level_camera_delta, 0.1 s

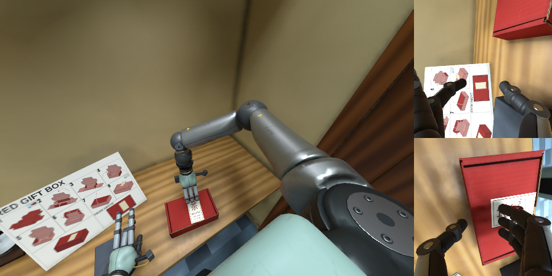R -80 680 353, 8 97 -23, 29 -25 -92, 51, tips 0 -36 145, 23 33 147, 0 33 147, -23 33 146. L -269 628 176, -14 44 89, 21 89 -41, 55, tips 0 37 145, 23 -102 129, 0 -35 147, -23 -101 131. Base. Camera 1550, 0 66 75, 100 0 0

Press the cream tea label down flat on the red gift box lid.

R501501500500500500499t500501500i500500500m500500500r500500500 L500500500500500500501t500500500i500500500m500500500r500498498
